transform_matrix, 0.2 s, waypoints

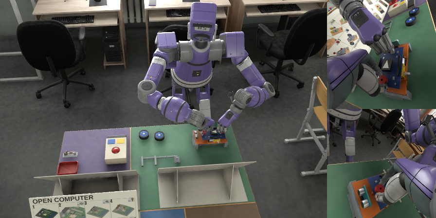R 452 -21 80, 0 -1 -100, -63 78 -1, 7, tips 14 31 124, 17 63 125, 7 44 69, -10 41 62. L 451 83 81, 0 1 -100, -57 82 1, 8, tips 14 -31 123, 15 -64 125, 6 -44 63, -10 -43 56. Base. Camera 1549 -325 1363, -71 5 -70, 8 100 -1
right matrix: -0.775 -0.632 0.004 0.452 -0.632 0.775 -0.009 -0.021 0.002 -0.010 -1.000 0.080; gripper: 0.007; thumb: 0.014 0.031 0.124; index: 0.017 0.063 0.125; middle: 0.007 0.044 0.069; ring: -0.010 0.041 0.062
left matrix: -0.821 -0.571 -0.001 0.451 -0.571 0.821 0.008 0.083 -0.004 0.007 -1.000 0.081; gripper: 0.008; thumb: 0.014 -0.031 0.123; index: 0.015 -0.064 0.125; middle: 0.006 -0.044 0.063; ring: -0.010 -0.043 0.056
base: 0.000 0.000 0.000

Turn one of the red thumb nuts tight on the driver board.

right matrix: -0.981 -0.196 -0.004 0.452 -0.196 0.981 -0.005 -0.020 0.005 -0.004 -1.000 0.080; gripper: 0.000; thumb: 0.017 0.048 0.119; index: 0.018 0.048 0.119; middle: 0.007 0.044 0.066; ring: -0.010 0.041 0.059
left matrix: -0.988 -0.151 -0.005 0.451 -0.151 0.988 0.006 0.083 0.004 0.006 -1.000 0.081; gripper: 0.000; thumb: 0.017 -0.046 0.119; index: 0.018 -0.049 0.120; middle: 0.006 -0.044 0.064; ring: -0.010 -0.044 0.056
